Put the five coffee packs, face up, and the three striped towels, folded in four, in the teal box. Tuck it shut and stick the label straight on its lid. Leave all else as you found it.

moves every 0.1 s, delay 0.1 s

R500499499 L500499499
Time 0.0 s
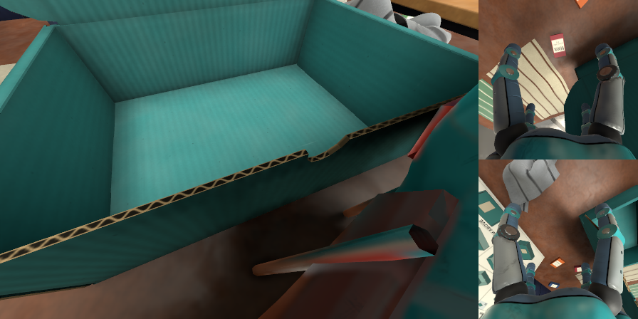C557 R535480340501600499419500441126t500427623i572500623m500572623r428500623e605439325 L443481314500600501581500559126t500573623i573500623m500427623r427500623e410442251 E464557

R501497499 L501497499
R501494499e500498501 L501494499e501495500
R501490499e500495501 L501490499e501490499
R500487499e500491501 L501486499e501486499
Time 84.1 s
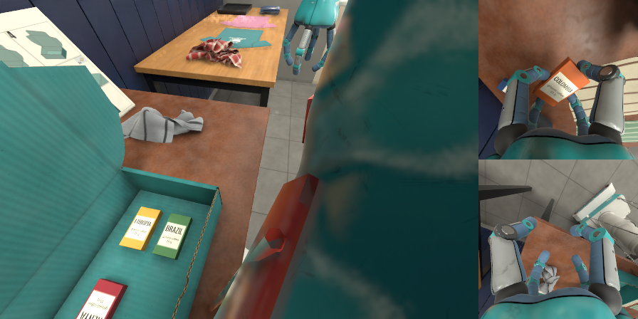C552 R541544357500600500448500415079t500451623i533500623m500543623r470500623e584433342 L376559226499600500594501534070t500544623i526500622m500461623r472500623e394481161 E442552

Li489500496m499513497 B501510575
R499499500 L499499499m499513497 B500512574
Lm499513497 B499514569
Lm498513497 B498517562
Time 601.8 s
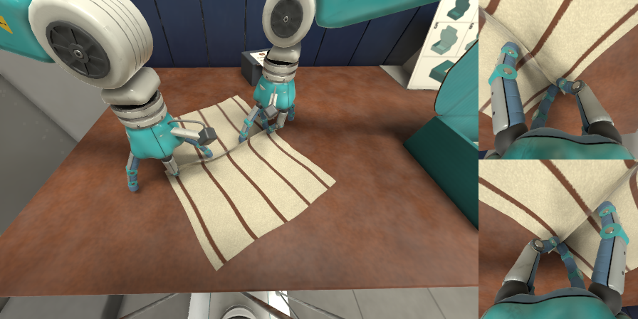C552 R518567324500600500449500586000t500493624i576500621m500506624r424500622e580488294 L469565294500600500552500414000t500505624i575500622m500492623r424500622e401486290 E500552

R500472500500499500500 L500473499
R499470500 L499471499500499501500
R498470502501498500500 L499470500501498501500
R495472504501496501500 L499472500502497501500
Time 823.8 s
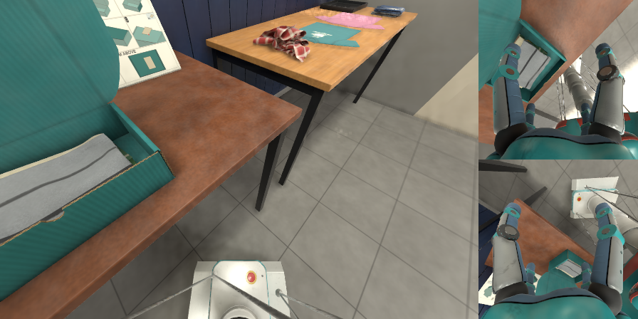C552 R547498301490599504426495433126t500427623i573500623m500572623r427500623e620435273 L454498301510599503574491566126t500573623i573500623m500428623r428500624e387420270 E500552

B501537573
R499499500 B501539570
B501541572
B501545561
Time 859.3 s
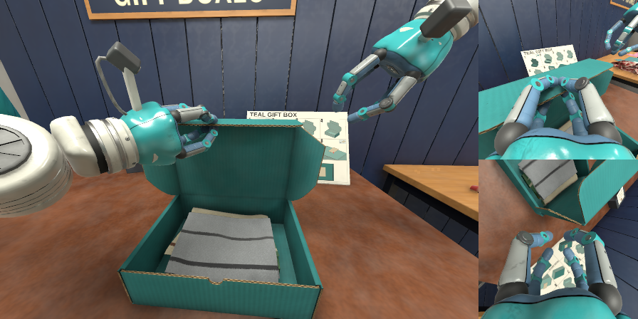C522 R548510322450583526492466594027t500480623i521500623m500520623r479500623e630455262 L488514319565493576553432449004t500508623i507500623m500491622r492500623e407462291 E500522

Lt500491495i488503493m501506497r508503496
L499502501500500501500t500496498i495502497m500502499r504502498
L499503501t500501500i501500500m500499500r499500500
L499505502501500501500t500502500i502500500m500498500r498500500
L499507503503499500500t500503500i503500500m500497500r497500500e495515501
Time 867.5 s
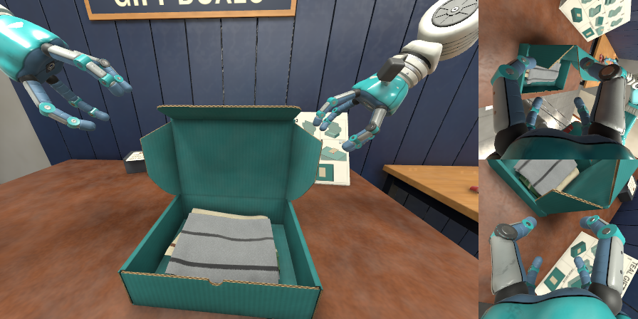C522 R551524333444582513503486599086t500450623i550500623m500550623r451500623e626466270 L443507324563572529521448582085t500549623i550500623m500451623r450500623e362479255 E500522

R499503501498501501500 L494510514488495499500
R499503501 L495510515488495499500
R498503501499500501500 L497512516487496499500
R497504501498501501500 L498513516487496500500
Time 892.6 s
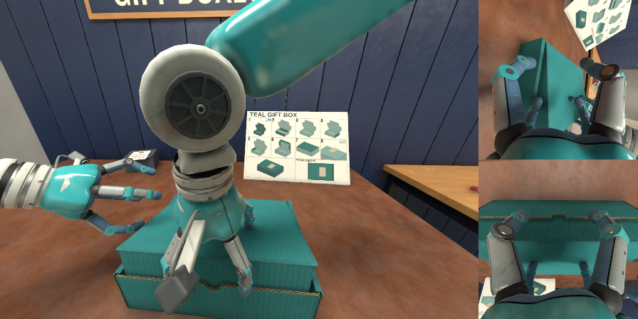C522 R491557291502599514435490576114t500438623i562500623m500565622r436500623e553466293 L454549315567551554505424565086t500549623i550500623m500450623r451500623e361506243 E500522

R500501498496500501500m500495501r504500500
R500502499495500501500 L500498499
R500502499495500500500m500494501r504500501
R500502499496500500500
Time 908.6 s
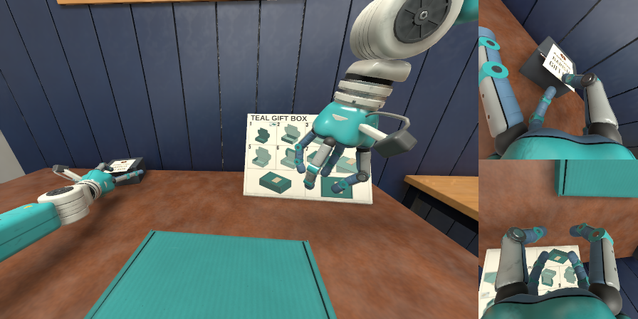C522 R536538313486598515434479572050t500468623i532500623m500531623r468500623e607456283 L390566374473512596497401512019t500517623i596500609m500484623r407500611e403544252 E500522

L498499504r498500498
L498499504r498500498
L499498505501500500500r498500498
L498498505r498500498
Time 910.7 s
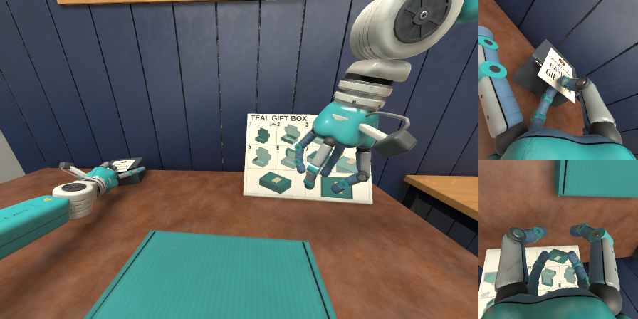C522 R536538313486598515434479572050t500468623i532500623m500531623r468500623e607456283 L389566379473511596497401510004t500508623i596500608m500490623r407500611e406541258 E500522

Lt500495500m500505500
L500499499t500499499m500503499
Lt500496497i499500501m500506496r497500498
Lt500491493i496500503m500512491r499500500
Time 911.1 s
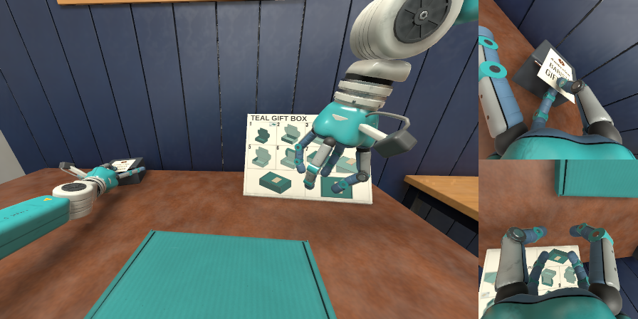C522 R536538313486598515434479572050t500468623i532500623m500531623r468500623e607456283 L389566379473510596497401510000t500506624i596500608m500494623r407500612e406541258 E500522

Lt500485490i495500504m500517488r503500502
Lt500486491i495500504m500515489r506500505
Lt500487492i495500504m500515490r506500504
L501499497i495500504r504500502
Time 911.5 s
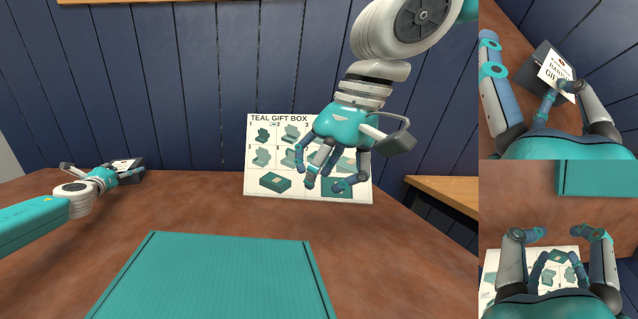C522 R536538313486598515434479572050t500468623i532500623m500531623r468500623e607456283 L388566380473510596497401510000t500505622i591500612m500496622r412500615e406541259 E500522

L501499496501500500500i494500504r502500502
L501499495i494500504r506500503
L502498494501500501500i494500504
L502498493i494500503m500516489r505500503
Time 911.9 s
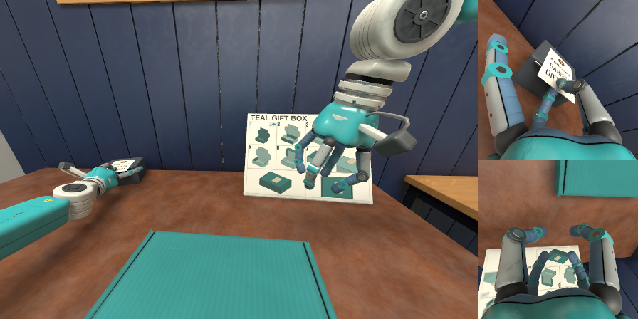C522 R536538313486598515434479572050t500468623i532500623m500531623r468500623e607456282 L389566379473509596497400509000t500504622i585500617m500495622r417500618e406541257 E500522

L500497498i494500503m500518488r505500503
L500498499t500489493i494500503m500519487r505500502
Lr503500501
hold
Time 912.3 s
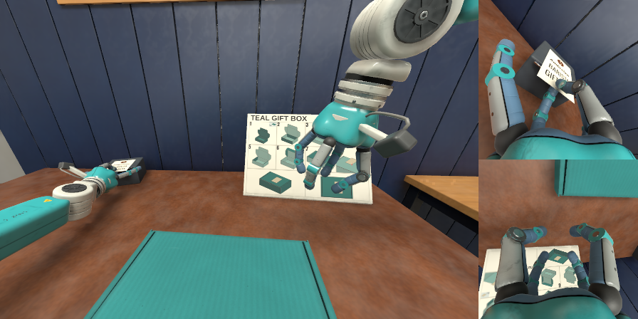C522 R536538313486598515434479572050t500468623i532500623m500531623r468500623e607456283 L389565379473509596498400509000t500503622i578500620m500495623r423500621e405541258 E500522

Li498500501r501500500
hold
hold
L500498499499500499500
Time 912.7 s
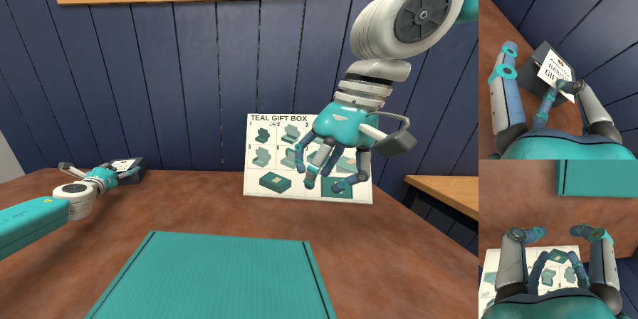C522 R536538313486598515434479572050t500468623i532500623m500531623r468500623e607456283 L389566379473509596498400509000t500503622i576500621m500495623r425500622e405541258 E500522

L500497499
L500496499498500499500
L500497500496500499500
L499496501495500499500e496498501
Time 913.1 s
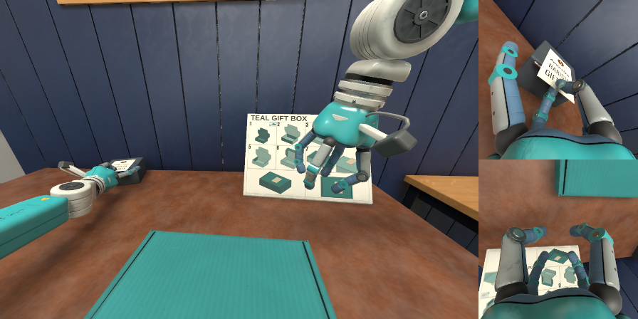C522 R536538313486598515434479572050t500468623i532500623m500531623r468500623e607456283 L389565379473512596496401512000t500503622i576500622m500495623r425500622e405541258 E500522

L499495501494500498500e491495501
L499494501494500498500
L499495501494500498500
L499495501494500498500
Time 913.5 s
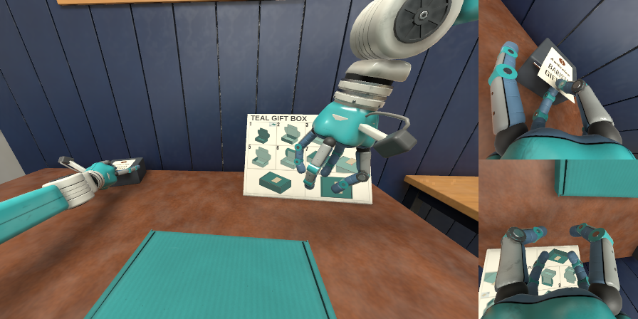C522 R536538313486598515434479572050t500468623i532500623m500531623r468500623e607456283 L388564379474521594494402521000t500503622i576500622m500495622r425500622e400538258 E500522

L500495501494500498500
L500495501494500498500
L499495501493500498500
L499495501494500499500
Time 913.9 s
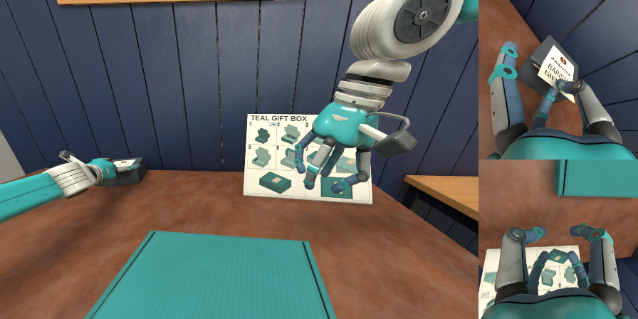C522 R536538313486598515434479572050t500468623i532500623m500531623r468500623e607456283 L388563380474531591491405530000t500503622i576500622m500495622r425500622e394534260 E500522

L500495501495500499500
L500495501495500498500
L500495501495500498500
L499495501496500499500
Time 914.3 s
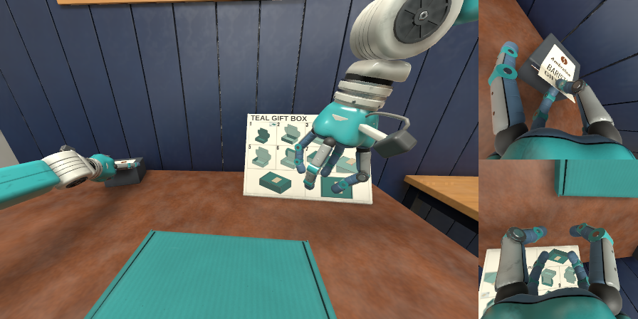C522 R536538313486598515434479572050t500468623i532500623m500531623r468500623e607456283 L388562380475539588489408538000t500503622i576500622m500495622r425500622e391530262 E500522

L500495500497500499500
L500495500497500499500
L499495501497500499500
L499495501497500499500t500490494m500519487
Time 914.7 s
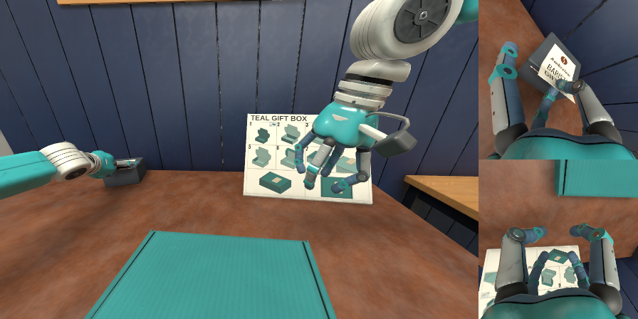C522 R536538313486598515434479572050t500468623i532500623m500531623r468500623e607456283 L388561380476544586487410543000t500503622i576500622m500495622r425500622e389527264 E500522

L500496501
L500496501499500500500
hold
L499498499
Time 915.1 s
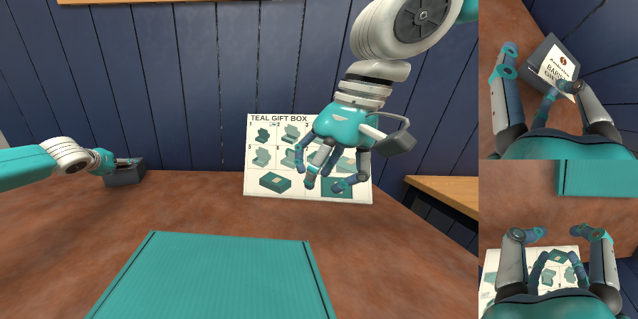C522 R536538313486598515434479572050t500468623i532500623m500531623r468500623e607456283 L388560381476547585487412545000t500504622i576500622m500495622r425500622e389525264 E500522

hold
hold
hold
L500498499
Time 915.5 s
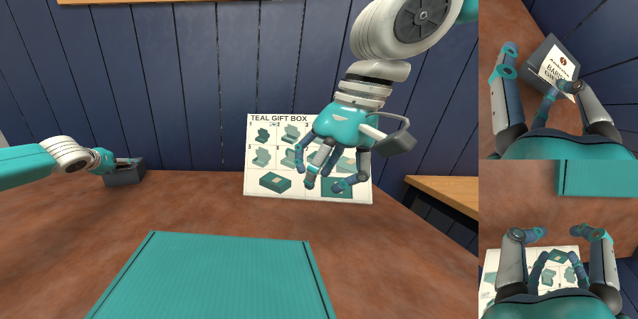C522 R536538313486598515434479572050t500468623i532500623m500531623r468500623e607456283 L388560381476547585487412545000t500504622i576500622m500495622r425500622e389525264 E500522

L500497499499500500500
L499495500498500499500
L499494501498500499500
L500494501497500499500
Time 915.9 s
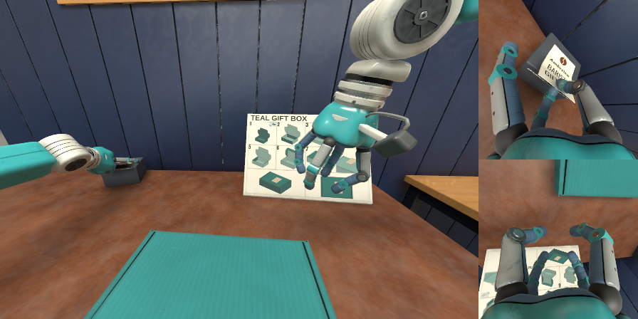C522 R536538313486598515434479572050t500468623i532500623m500531623r468500623e607456283 L388559381476549584486413547000t500504622i576500622m500495622r425500622e388524265 E500522

L500493501497500499500
L500492501497500499500
L499493501
L499493501498500500500
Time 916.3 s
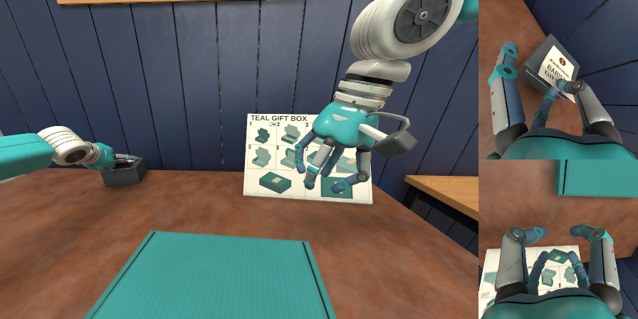C522 R536538313486598515434479572050t500468623i532500623m500531623r468500623e607456283 L388556382477553582485415551000t500504622i576500622m500495622r425500622e387521267 E500522

L500493501
L500493501499500500500
L500493501
L499493501
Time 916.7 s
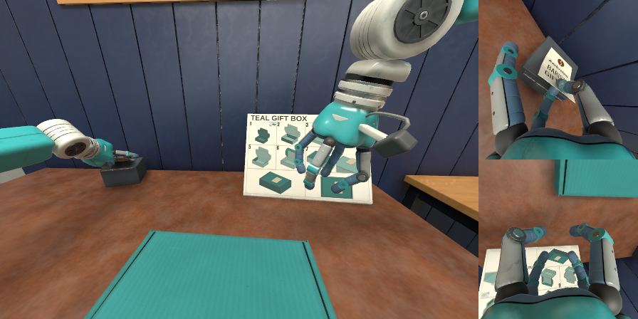C522 R536538313486598515434479572050t500468623i532500623m500531623r468500623e607456283 L388554383477554581485416552000t500504622i576500622m500495622r425500622e387519268 E500522

L499493501
L499493501
L499493502
L499494502
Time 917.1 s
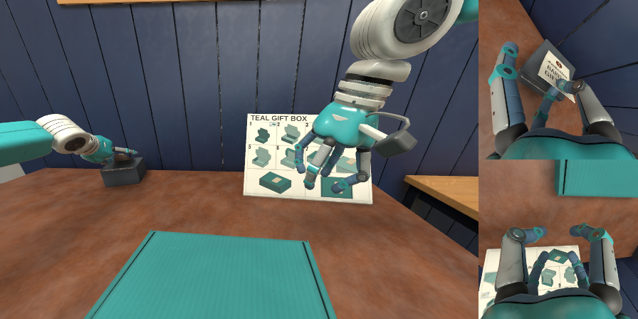C522 R536538313486598515434479572050t500468623i532500623m500531623r468500623e607456283 L387552384477554581485416552000t500504622i576500622m500495622r425500622e387518269 E500522

L500493501e502501501
L500493501
L500493501
L499492501
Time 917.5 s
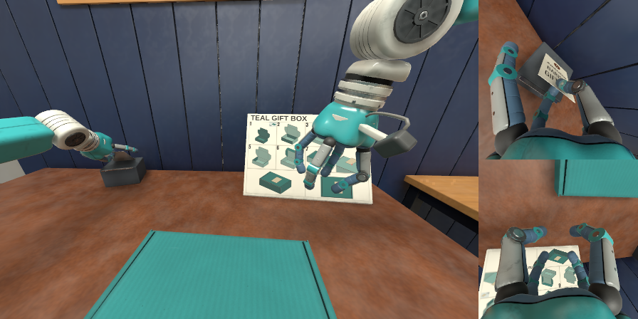C522 R536538313486598515434479572050t500468623i532500623m500531623r468500623e607456283 L387550385477554581485416552000t500504622i576500622m500495622r425500622e388517270 E500522

L499493500
L500493500501500500500
L500493500
L500493500502500500500
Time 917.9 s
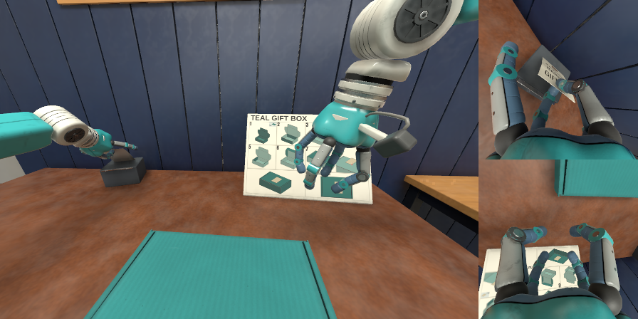C522 R536538313486598515434479572050t500468623i532500623m500531623r468500623e607456283 L387547385477554581485416552000t500504622i576500622m500495622r425500622e387517270 E500522

L500493500
L499494499502500501500
L499493499502500501500
L500493499502500501500
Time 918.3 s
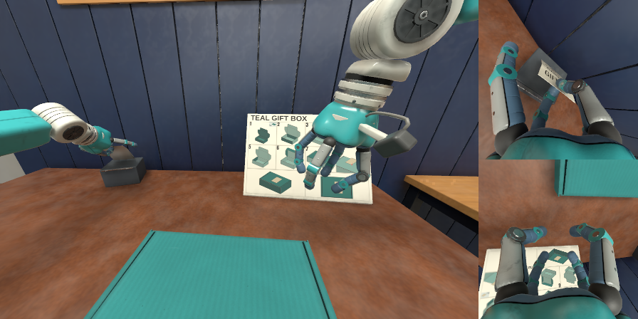C522 R536538313486598515434479572050t500468623i532500623m500531623r468500623e607456283 L387545386477551583486414549000t500504622i576500622m500495622r425500622e386517270 E500522

L501492500503500500500
L500494500503500500500
L499495499502500501500
L500495499
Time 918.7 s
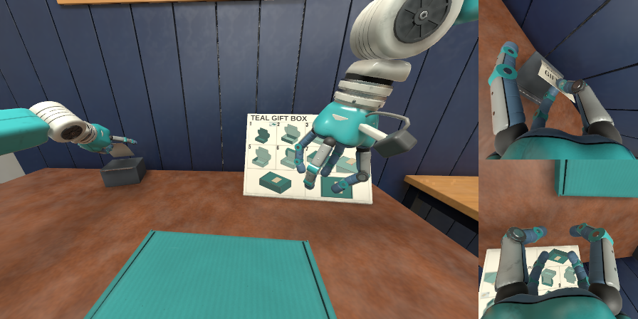C522 R536538313486598515434479572050t500468623i532500623m500531623r468500623e607456283 L387543386476548584486412546000t500504622i576500622m500495622r425500622e386517269 E500522

L501496499501500500500
L501496499
L500498499m500519486
hold
